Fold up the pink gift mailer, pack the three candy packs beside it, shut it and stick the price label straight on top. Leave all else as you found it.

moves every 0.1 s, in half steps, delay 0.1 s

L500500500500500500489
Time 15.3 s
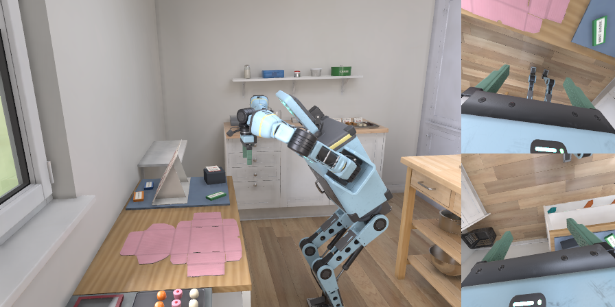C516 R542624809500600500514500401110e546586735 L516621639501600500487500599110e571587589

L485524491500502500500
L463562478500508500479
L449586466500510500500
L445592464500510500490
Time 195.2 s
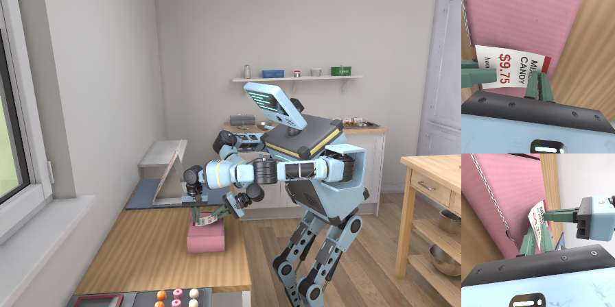C516 R476671592413550495450413497012e490600649 L458675591500600500400500494005e531611569

R507500499500500497500
R524498502
R537496502501500494507
R543492500501500489500
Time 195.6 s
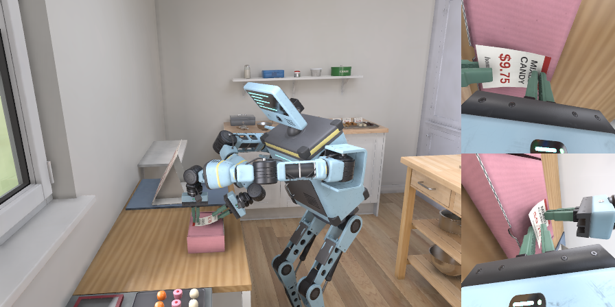C516 R479670592414551495449414497012e490600649 L458675591500600500400500495005e531611569

R546488507501500484517
R551486516501500479500
R547480534500500474521e485476529
R543474558502500473500e482456545
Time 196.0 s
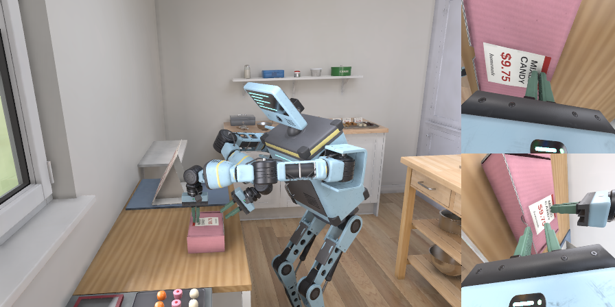C516 R490668594421561495439421496029e490598650 L458675591500600500400500495005e531611569

R540472575501500472510e480446559
R540470581501502472500e477456566
R540470581504502472510e472470572
R538470582502500470500e471480580
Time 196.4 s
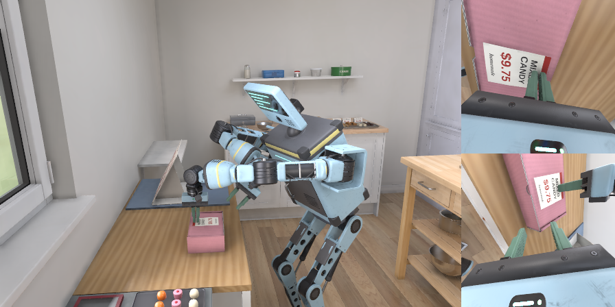C516 R499661609435576495425435496050e485588662 L458675591500600500400500495005e531611569

R529476564503500478500
R513490530501502489500
hold
R499502498
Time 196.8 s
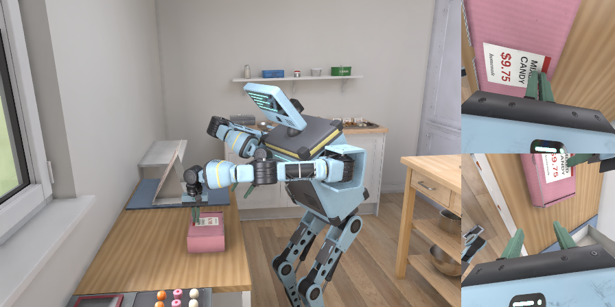C516 R505656622447585496415447495060e481585674 L458675591500600500400500495005e531611569

hold
L500504500
L500490500
L513484500e508474481
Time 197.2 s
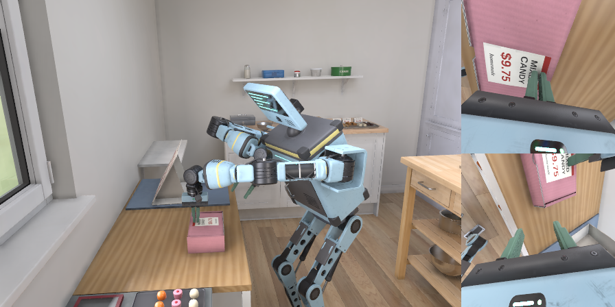C516 R505656622447585497415447496060e481586674 L458675591500600500400500495005e531611569

L540488502e516466449
L544504501
L523522500
L504526499
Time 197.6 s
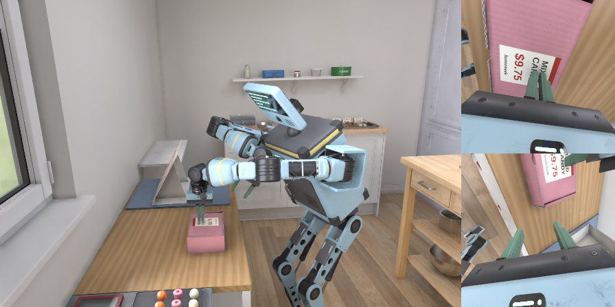C516 R505656622447585497415447496060e481585674 L464674592500600500400500495005e534606561

hold
L500504500
L500490500
L513484500
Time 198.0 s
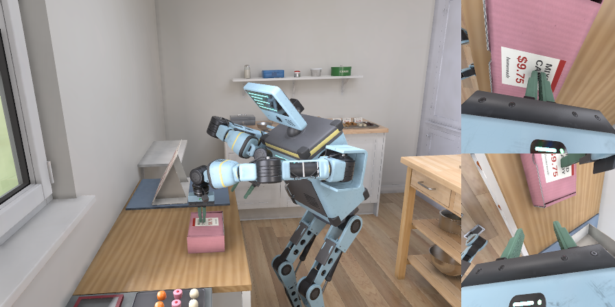C516 R505656622447585497415447496060e481585674 L465675592500600500400500495005e534607560

L540488502
L544504501
L522522498
L504526499
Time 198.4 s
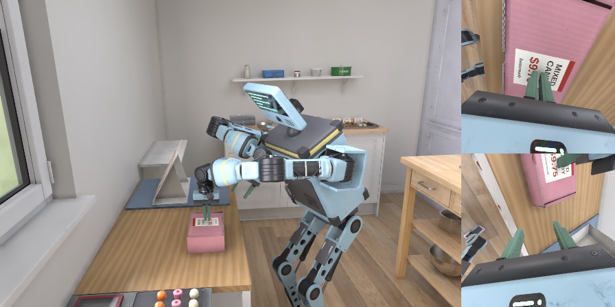C516 R505656622447585497415447496060e481585674 L471674592500600500400500495005e537604554

hold
L498504501
L498490501
L514484502
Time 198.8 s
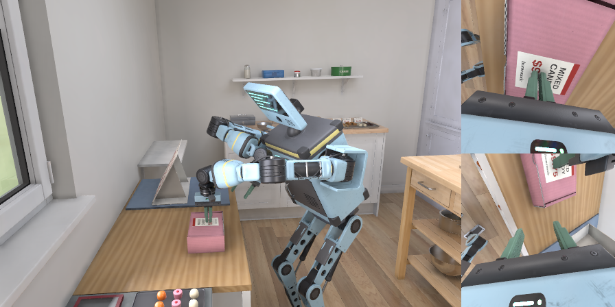C516 R505656622447585497415447496060e481585674 L472676592500600500400500495005e537605554

L541488504
L544506501
L523522500
L504524499
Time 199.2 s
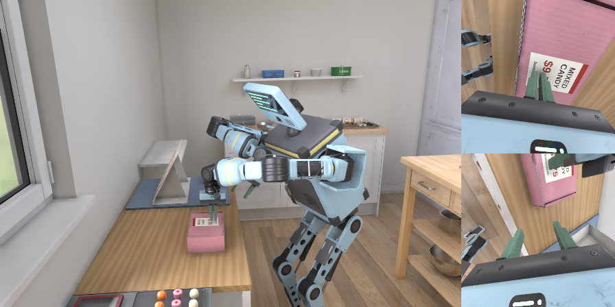C516 R505656622447585497415447496060e481585674 L478674592500600500400500495005e539602549

L498514501
L500504500
L500490500
L504462495500500500516
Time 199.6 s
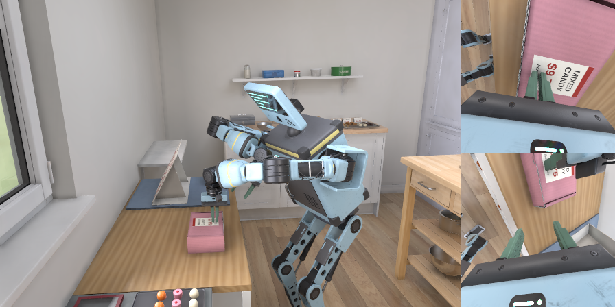C516 R505656622447585497415447496060e481585674 L479676592500600500400500495005e540603549

L508428484e516456488
L517422467500500500520e526452475
L528442445e537466456
L536466426502500499509e547480440
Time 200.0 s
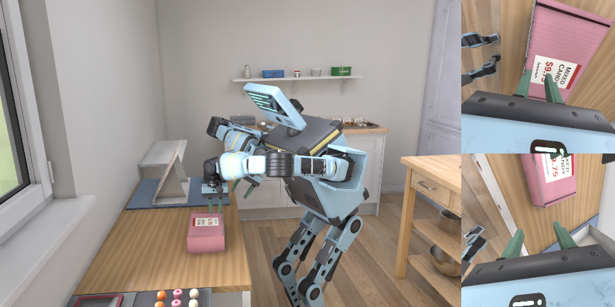C516 R505656622447585497415447496060e481585674 L481663589500600500400500495033e543595545

L542478414e555486434
L543484411500500500509e559492436
L544486410e560496441
L544488410499500498509e561494448
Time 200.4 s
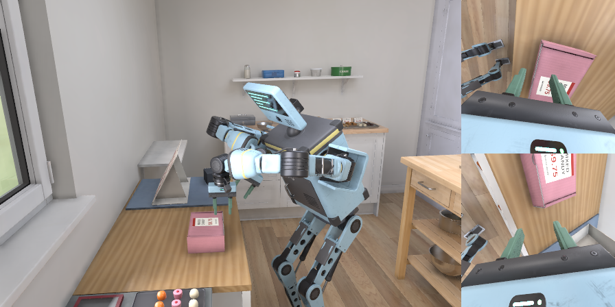C516 R505657622447585497415447496060e481585674 L490657571499600500400499495051e555592531

L543484408
L544486410500500500510
L544486410
L536490432
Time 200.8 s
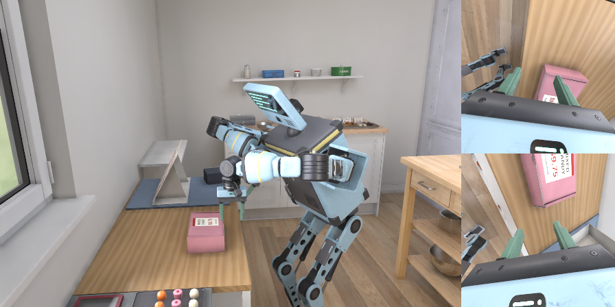C516 R505656622447585497415447496060e481585674 L499654551499600500400499495071e570592520

L515496468
L502498493499500498500
L498500501
hold
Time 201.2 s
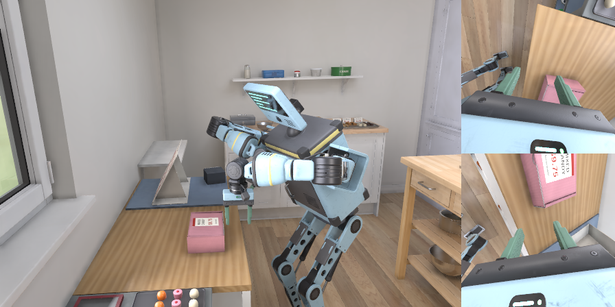C516 R505656622447585497415447496060e481585674 L504653542500600500400500495070e577592516

hold
hold
hold
hold
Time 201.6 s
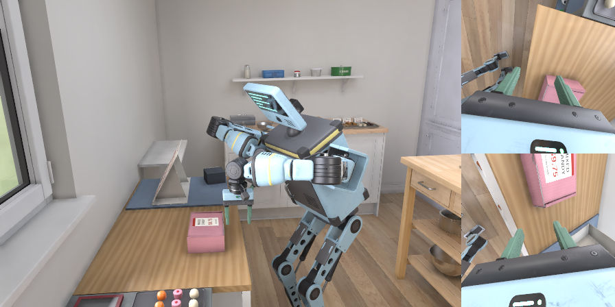C516 R505656622447585497415447496060e481585674 L504653542500600500400500495070e577592516

hold
hold
hold
hold
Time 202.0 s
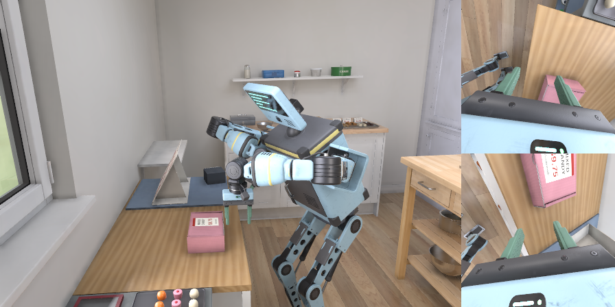C516 R505656622447585497415447496060e481585674 L504653542500600500400500495070e577592516

done
